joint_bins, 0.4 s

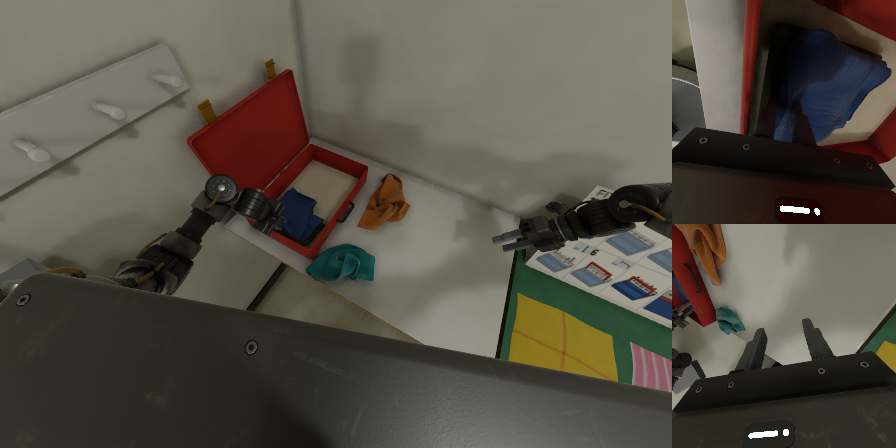R joints 76 59 -101 73 -55 33 -72, 505 -423 944, 0 57 -82, 0 -82 -57, 50. L joints 23 29 -20 94 -83 -55 -5, 510 282 850, 31 -11 -95, 89 -32 33, 20. Torso joints 865. Base. Head 10 58. Camera 118 12 1546, 52 9 -85, 17 -98 0

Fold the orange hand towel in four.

128 128 128 128 128 128 128 116 132 130 122 128 129 131 133 60 127 128 128 128 128 128
